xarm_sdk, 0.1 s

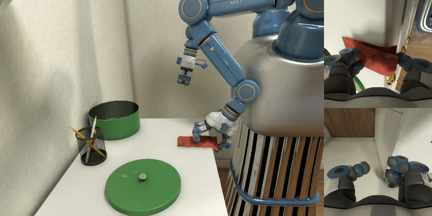R 379 -150 135, 26 17 -95, -2 98 17, 30, tips 0 -27 108, 15 26 110, -16 26 110. L 298 150 4, 54 0 -84, -84 0 -54, 62, tips 0 43 113, 15 -42 114, -15 -41 114. Camera 386 840 424, 9 -92 -39, -100 -8 -4
right.set_servo_cartesian([378.9, -150.0, 135.4, 169.7, 15.0, 178.5])
right.set_gripper_position(219)
right.move_thumb(0.0, -26.6, 107.7)
right.move_index(15.0, 25.6, 109.6)
right.move_middle(-15.6, 25.5, 109.6)
left.set_servo_cartesian([297.7, 149.9, 3.5, -147.4, 0.1, -89.9])
left.set_gripper_position(460)
left.move_thumb(0.0, 43.3, 112.5)
left.move_index(15.2, -41.5, 114.3)
left.move_middle(-15.0, -41.0, 113.7)

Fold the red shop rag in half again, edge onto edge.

right.set_gripper_position(221)
right.move_thumb(0.0, -25.9, 107.9)
right.move_index(15.1, 25.7, 110.0)
right.move_middle(-15.6, 24.8, 109.8)
left.set_servo_cartesian([297.9, 149.8, 4.8, -148.0, 0.2, -89.9])
left.set_gripper_position(448)
left.move_thumb(0.0, 40.7, 111.0)
left.move_index(15.2, -39.1, 112.8)
left.move_middle(-15.0, -38.6, 112.3)
